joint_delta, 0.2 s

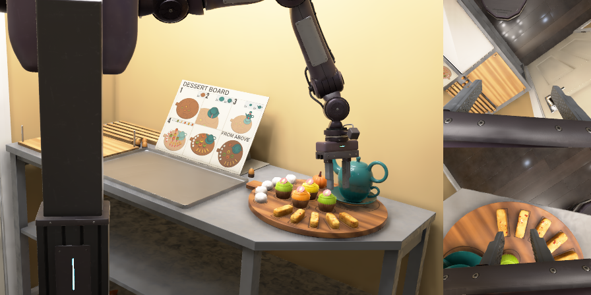R joints 32 104 -112 78 -24 17 61, -4 -699 138, -23 -6 -97, -24 97 0, 40. L joints 149 19 -137 83 -81 56 134, 512 189 592, 0 0 -100, 0 100 0, 110. Torso joints 911. Base. Camera -1384 -116 665, 94 -17 -29, -16 -99 5

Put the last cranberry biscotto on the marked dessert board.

R497562536615470439502533 L500498500498500501500500 B500500500
